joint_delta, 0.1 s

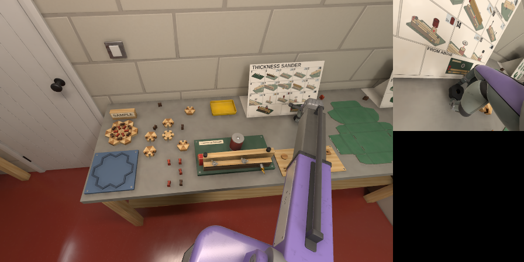R joints 9 80 272 -5 -43 9, 893 -132 19, 0 0 -100, 97 -26 0, 17, tips 15 28 122, 15 84 123, 6 36 86, -8 31 78, -18 32 70. Torso joints 696. Base. Camera 27 195 828, 57 20 -80, 33 -94 0

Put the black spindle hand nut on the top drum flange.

R500500500500500500497t500503500i500501500m500500500r500500499l500500501 B500500500
